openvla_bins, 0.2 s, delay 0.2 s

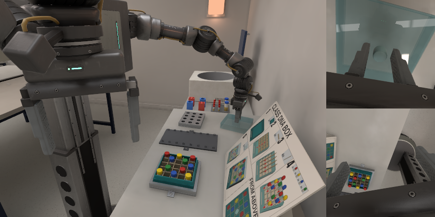R -102 43 288, 3 92 39, -97 11 -19, 110. L 407 56 1074, 3 92 40, -54 35 -77, 36. Base. Camera 1391, -3 -92 -39

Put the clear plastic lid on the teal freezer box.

128 128 128 128 128 128 255 128 128 128 128 128 128 0 128 128 128
